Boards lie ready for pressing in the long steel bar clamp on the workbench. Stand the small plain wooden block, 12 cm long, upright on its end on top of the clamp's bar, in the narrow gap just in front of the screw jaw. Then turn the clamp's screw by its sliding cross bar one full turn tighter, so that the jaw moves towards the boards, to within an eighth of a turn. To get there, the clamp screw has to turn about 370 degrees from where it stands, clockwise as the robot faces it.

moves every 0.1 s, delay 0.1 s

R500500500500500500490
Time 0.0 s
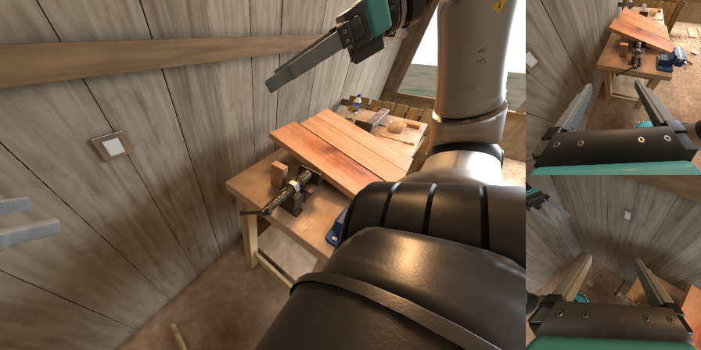C540 R499517329418555516521502598080e578544311 L423547288542551575589493455080e398566197

R502504504500501500500
R506511512500502500500
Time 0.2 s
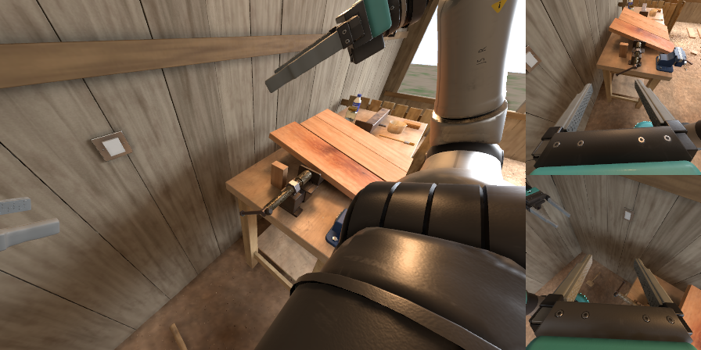C540 R499517330418555516521502598074e578544311 L423547288542551575589493455080e398566197

R510521521500504499500
R514529528500506499500
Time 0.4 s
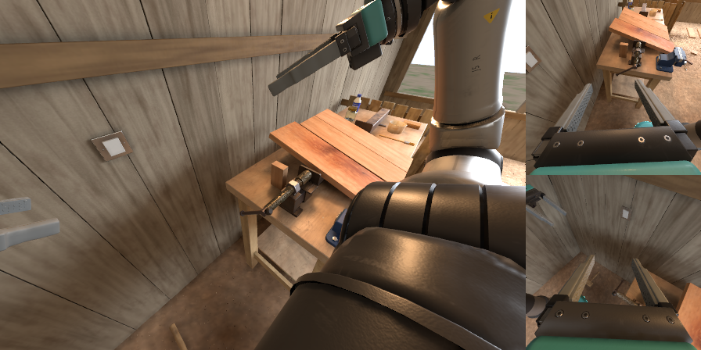C540 R500519332418555517522502598070e579546310 L423547288542551575589493455080e398566197

R516535534500507499500
R516541538499508499500
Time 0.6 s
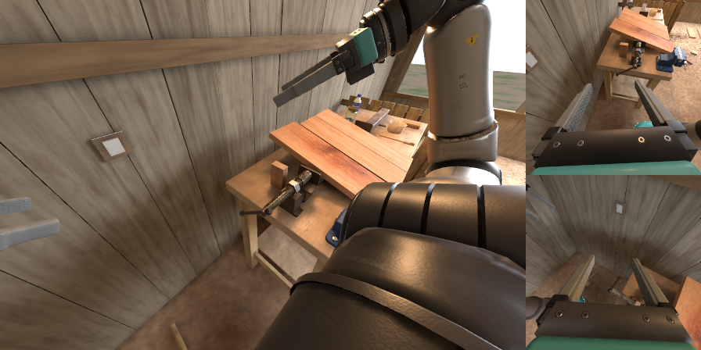C540 R504527339420556522527502596070e579551307 L423547288542551575589493455080e398566197

R515545539499509498500
R514546538500509498500e504517481
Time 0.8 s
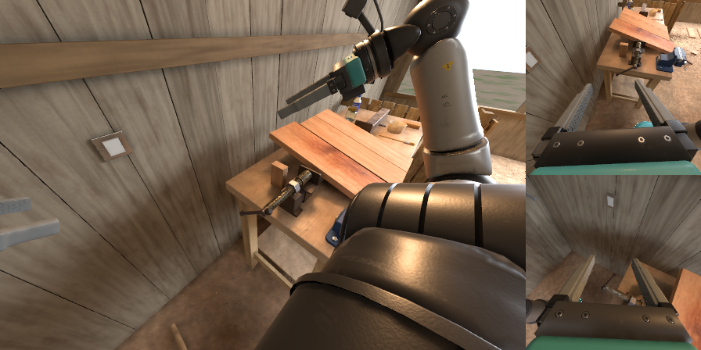C540 R507534346421556525531502595070e580556303 L423547288542551575589493455080e398566197

R512547538500509498500
R511548537500509498500
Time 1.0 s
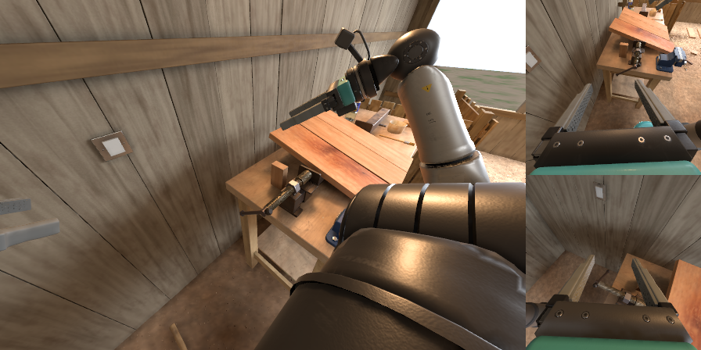C540 R510546356424558531539502592070e581560299 L423547288542551575589493455080e398566197

R509548537500509499500
R508549536500509499500
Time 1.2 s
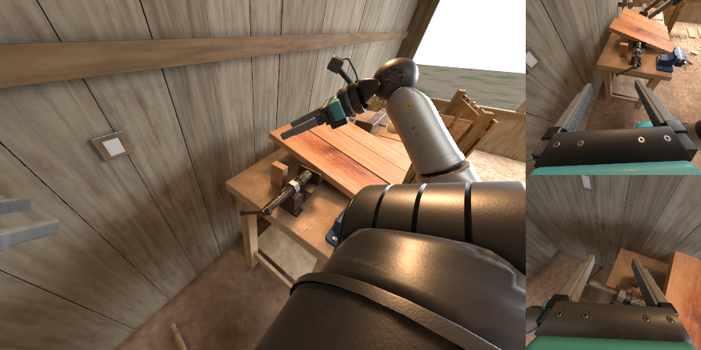C540 R513557364427558535545502589070e581563296 L423547288542551575589493455080e398566197

R507549536500509499500
R506548535500509498500
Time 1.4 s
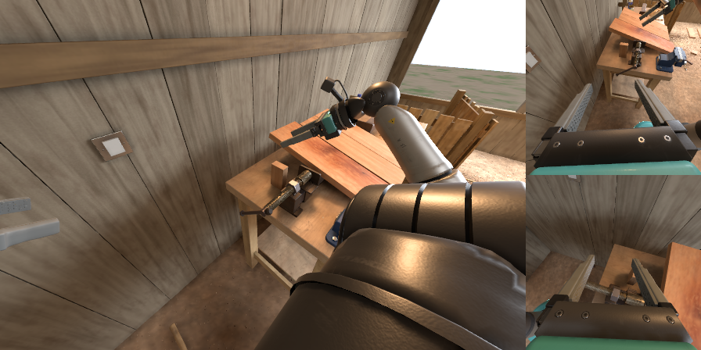C540 R514568372430559540550502586070e580565294 L423547288542551575589493455080e398566197

R505549535500509498500
R505549534500509499500
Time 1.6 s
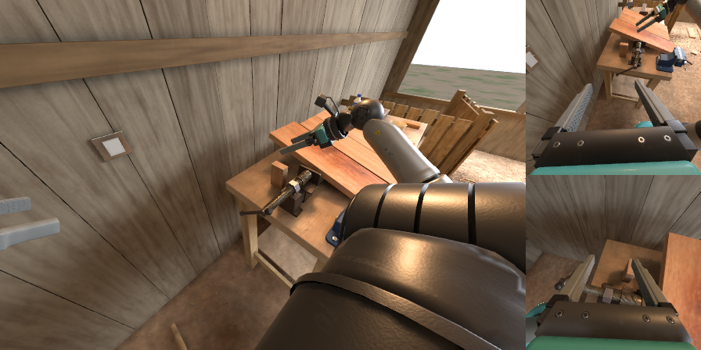C540 R516578379433560544556501583070e579567294 L423547288542551575589493455080e398566197

R504548533500508499500
R503545531500508499500
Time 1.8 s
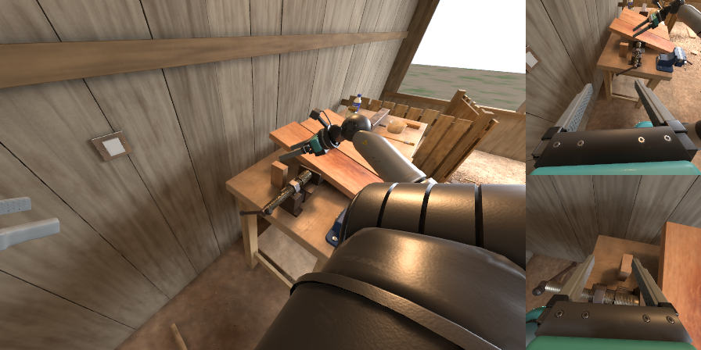C540 R517589386436561548561501579070e577569296 L423547288542551575589493455080e398566197

R502538527500507499500
R502530521501506499500
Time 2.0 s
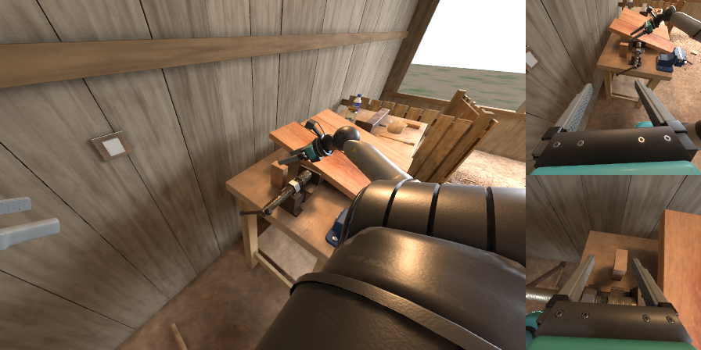C540 R517599392440562551565501576070e575570298 L423547288542551575589493455080e398566197

R501517514501504500500
R501507506500502500500
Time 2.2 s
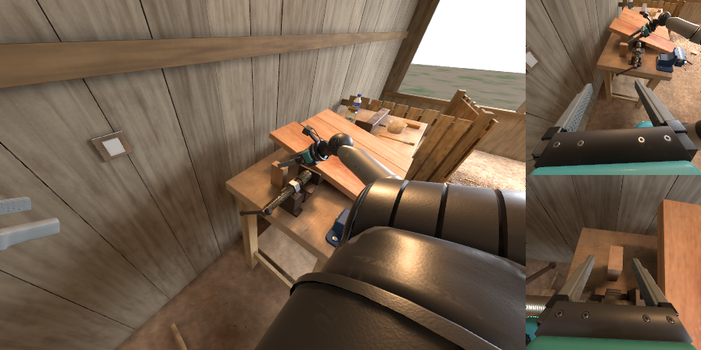C540 R518605396442562553568500574070e572572300 L423547288542551575589493455080e398566197

R500500501
hold
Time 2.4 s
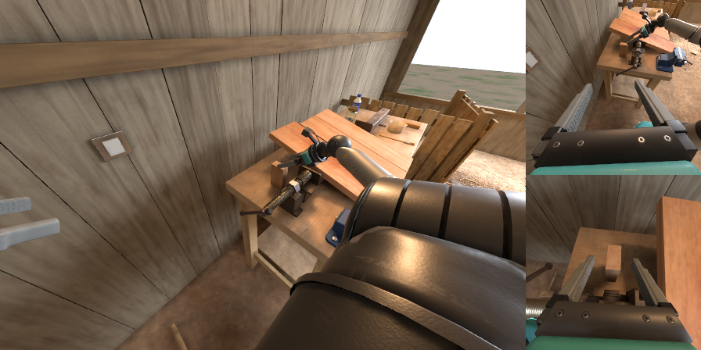C540 R518606397442562554568500573070e571572300 L423547288542551575589493455080e398566197

hold
hold
R497507504
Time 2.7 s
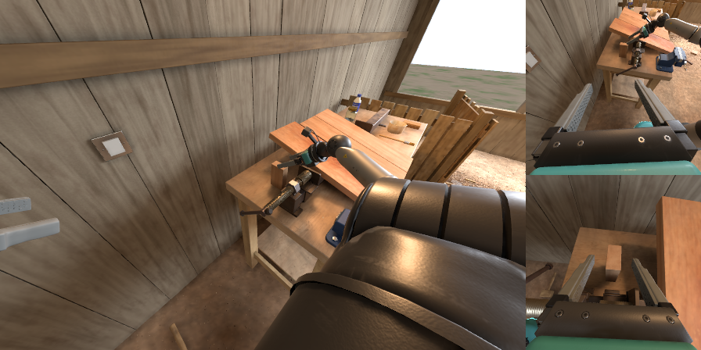C540 R518606397442562554568500573070e572572300 L423547288542551575589493455080e398566197

R493516509
R487521515
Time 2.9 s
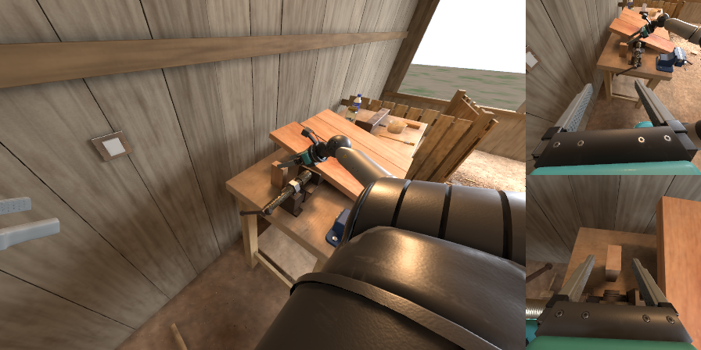C540 R518606397442562554568500573070e571572301 L423547288542551575589493455080e398566197

R483522518
R483520516
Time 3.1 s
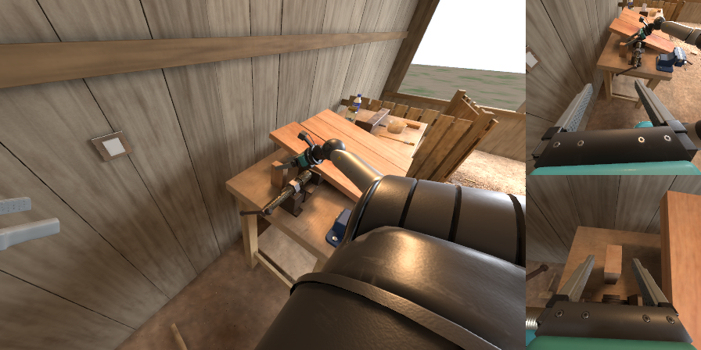C540 R516610400442562554568500573070e568573304 L423547288542551575589493455080e398566197

R485516513
R488512510
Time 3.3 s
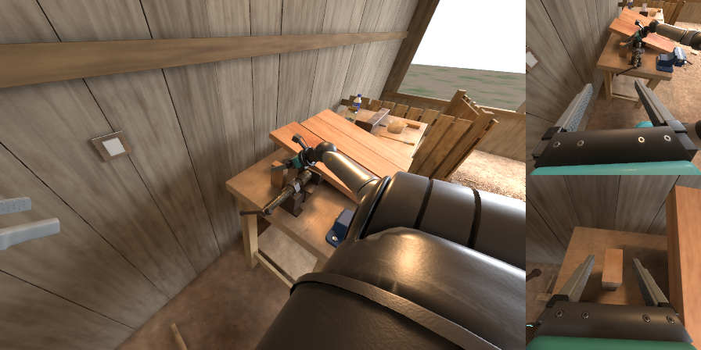C540 R512615404442561554568500573070e563574307 L423547288542551575589493455080e398566197

R491510508
R495506504
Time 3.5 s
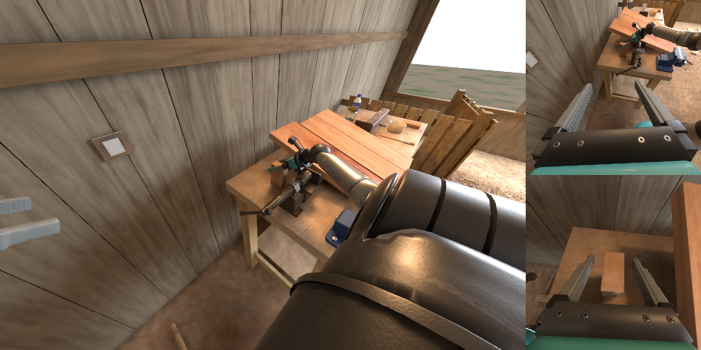C540 R509618407442561554568500573070e559575310 L423547288542551575589493455080e398566197

hold
hold
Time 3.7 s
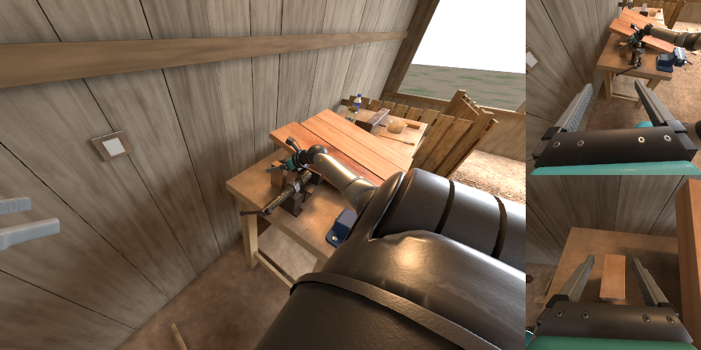C540 R507620408442561554568500573070e558575311 L423547288542551575589493455080e398566197

R501500500500499500460
R500500501500499500460
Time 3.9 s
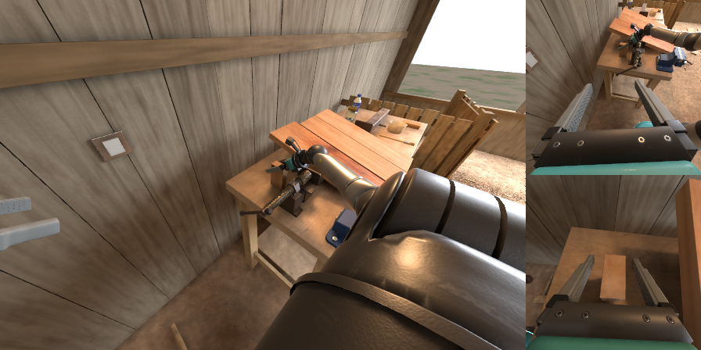C540 R507620408442561554568500573070e557575311 L423547288542551575589493455080e398566197

R500500501500500500460
R500500500500500500460
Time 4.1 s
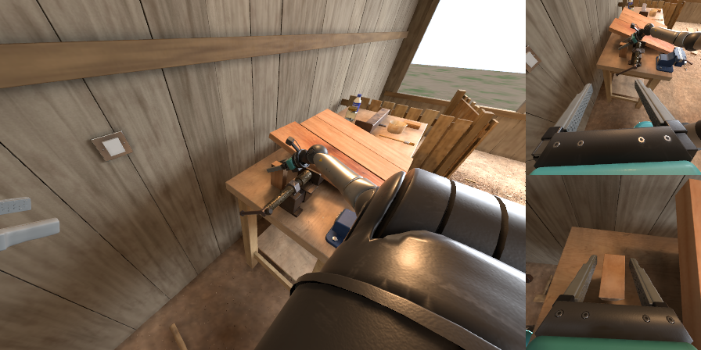C540 R507620408442561553568500574061e557575311 L423547288542551575589493455080e398566197

R500500499500500500460
R500500500500500500462
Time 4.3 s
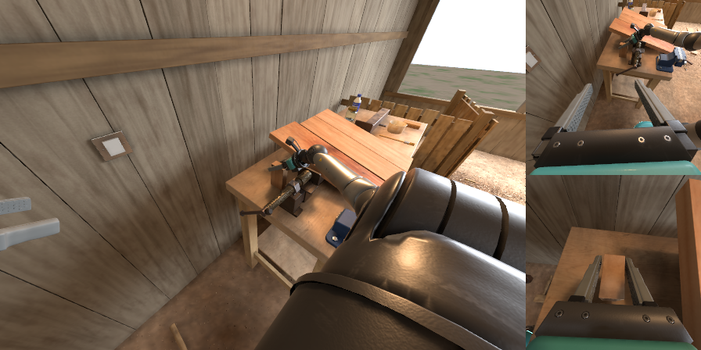C540 R507620408442561553568500574038e557575311 L423547288542551575589493455080e398566197

hold
hold
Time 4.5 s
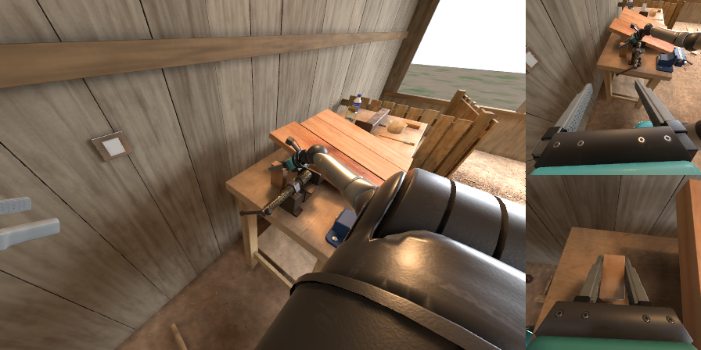C540 R507620408442561553568500573034e557575311 L423547288542551575589493455080e398566197

R501498500
R502490500
R504478500
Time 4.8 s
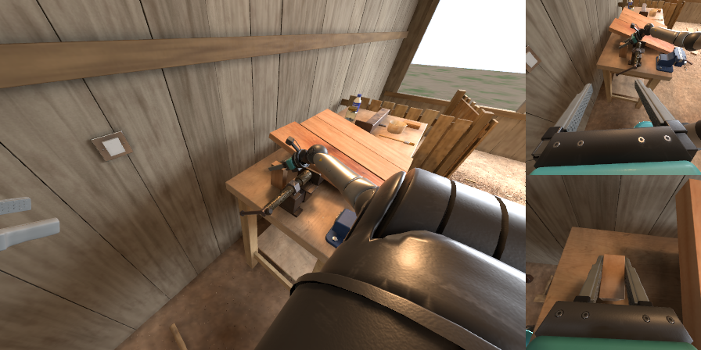C540 R507620408442562553568500574034e557575311 L423547288542551575589493455080e398566197

R506465499500501500500
R508455499
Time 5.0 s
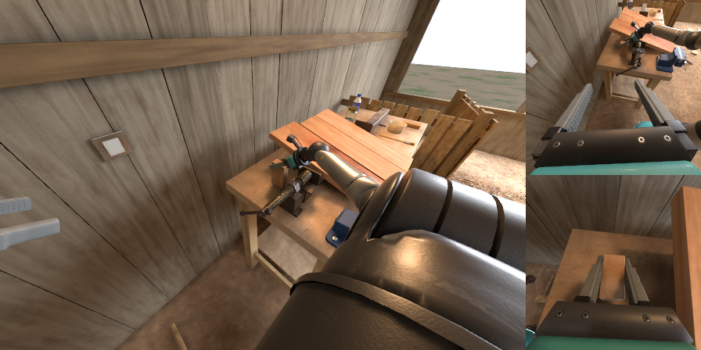C540 R508616408442562553568500573034e560574311 L423547288542551575589493455080e398566197

R508451499
R509451499e513482502
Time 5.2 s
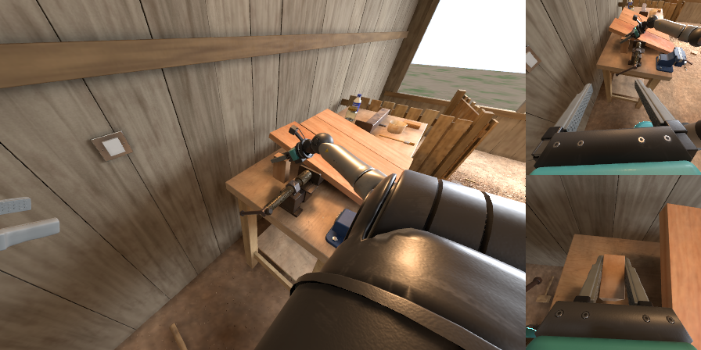C540 R510607408443562554569500573034e564569311 L423547288542551575589493455080e398566197

R514452498
R521456497
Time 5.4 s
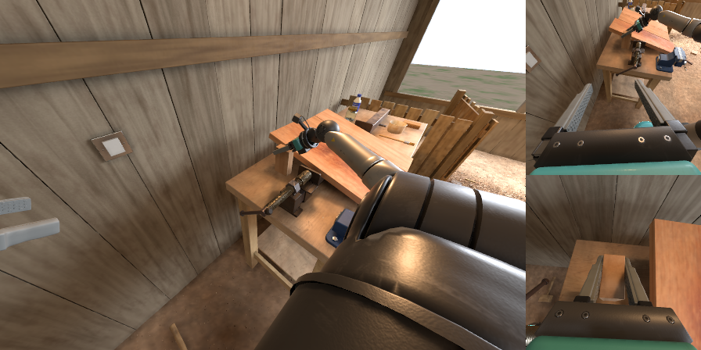C540 R512596408443562554568500573034e567565311 L423547288542551575589493455080e398566197

R532469496500501500500
R541482495
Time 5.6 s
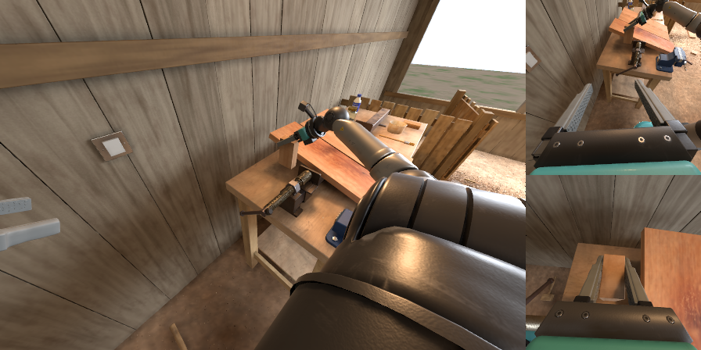C540 R516586407443562554568500573034e570562311 L423547288542551575589493455080e398566197

R547494494
R546502494
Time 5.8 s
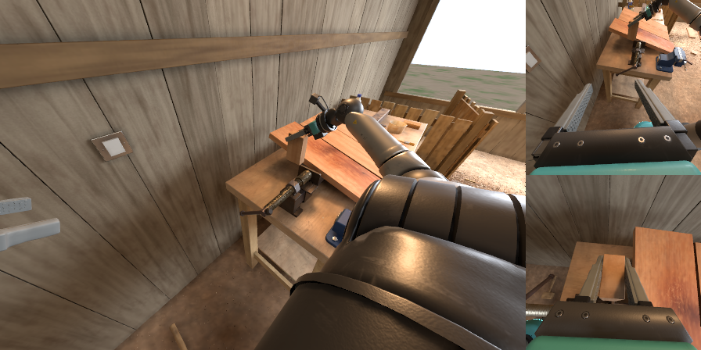C540 R525582406443562554569500572034e572561309 L423547288542551575589493455080e398566197

R539505495
R530504496
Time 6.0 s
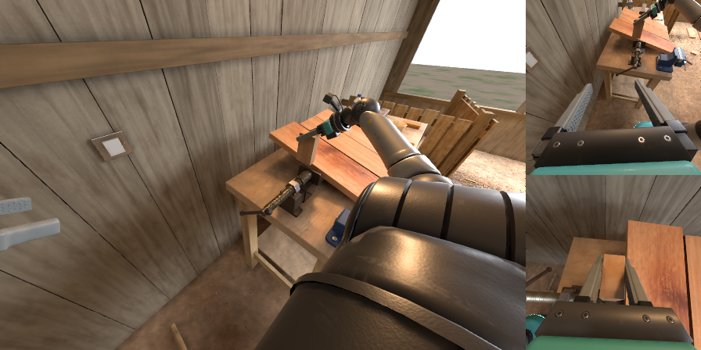C540 R535582404443561555569500572034e574562307 L423547288542551575589493455080e398566197

R516502498
hold
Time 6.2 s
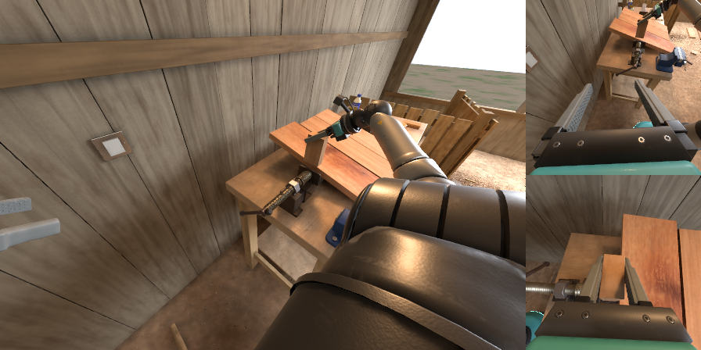C540 R541583403443561555569500572034e574563305 L423547288542551575589493455080e398566197

R500500500
hold
hold
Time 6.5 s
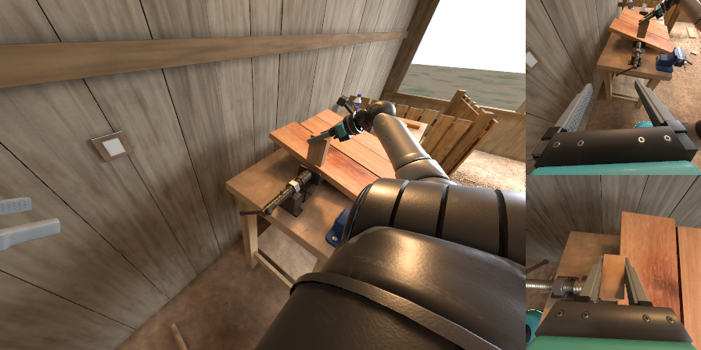C540 R543583403443562555569500572034e575563305 L423547288542551575589493455080e398566197

R499508502
R498517503
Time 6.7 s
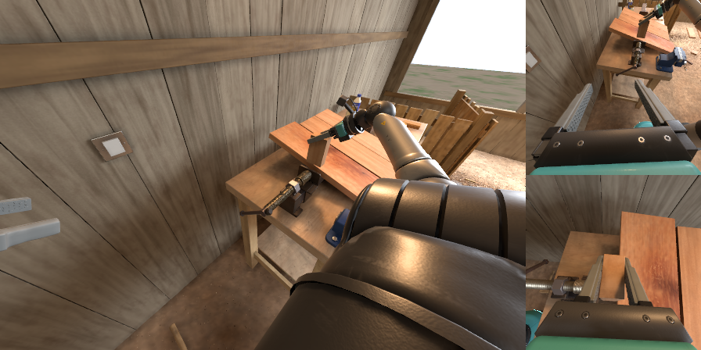C540 R543583403443562555569500572034e575563305 L423547288542551575589493455080e398566197

R499524502
R500527500
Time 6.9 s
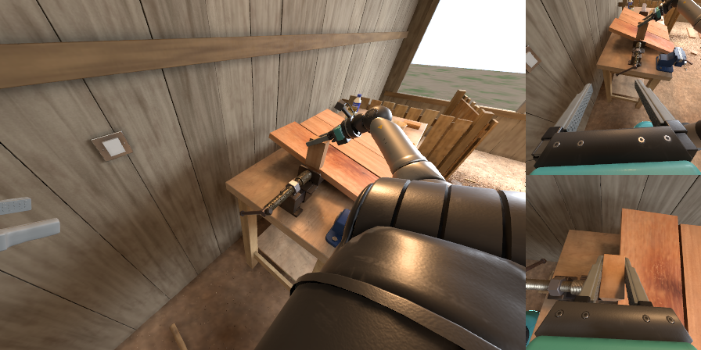C540 R542588404443561555569500572034e574564305 L423547288542551575589493455080e398566197

R500527499
R500524500
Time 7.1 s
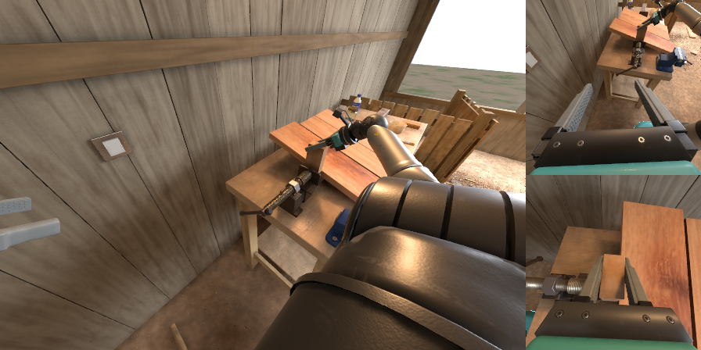C540 R542594404443561555569500572034e573566305 L423547288542551575589493455080e398566197

R500518500
R501511500
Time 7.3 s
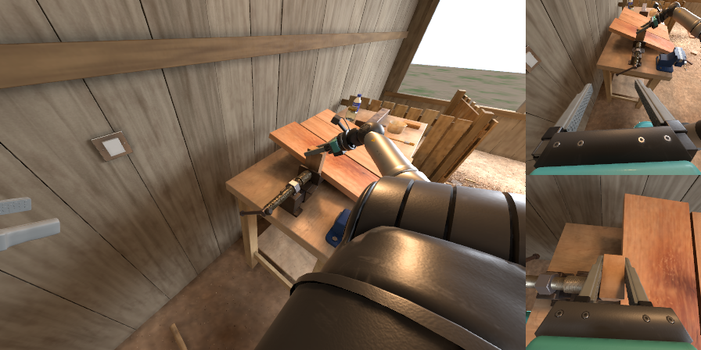C540 R542598404443561555569500572034e572568304 L423547288542551575589493455080e398566197

R500508499
R500507499
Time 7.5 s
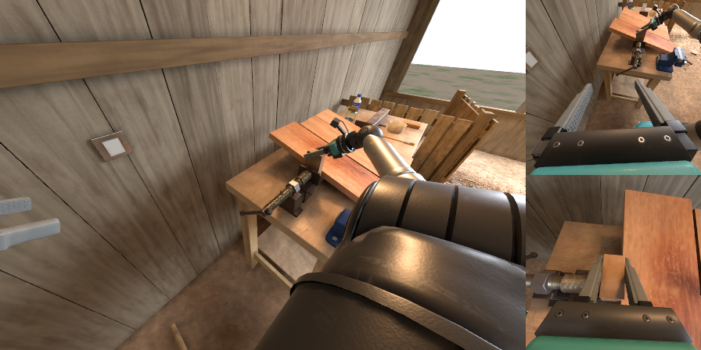C540 R542601404443561555569500572034e571568304 L423547288542551575589493455080e398566197

R500504500
hold
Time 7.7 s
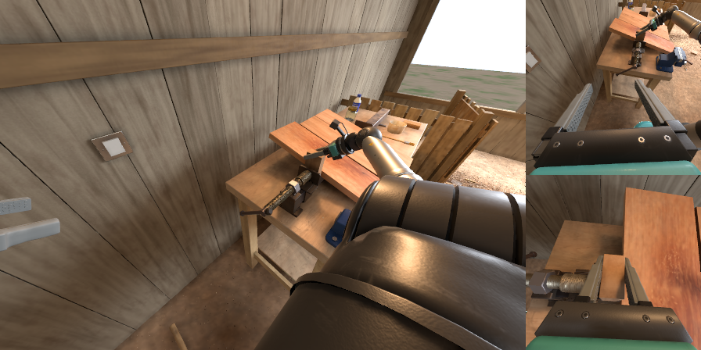C540 R542602404443561555569500572034e571569304 L423547288542551575589493455080e398566197

hold
R500500500
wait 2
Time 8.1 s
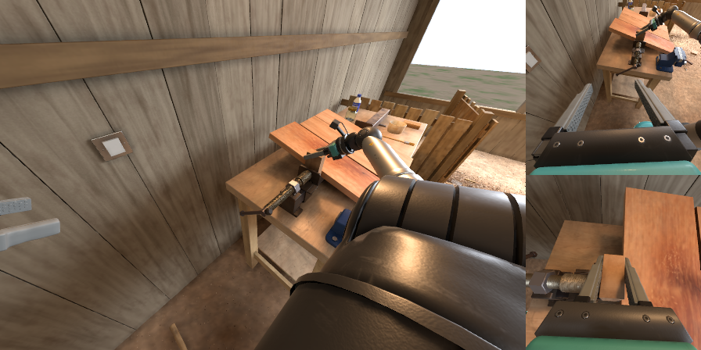C540 R542602404443561555569500572034e571569304 L423547288542551575589493455080e398566197

hold
R500500500500500500526 L502503502499498492465
L505507504498496483500
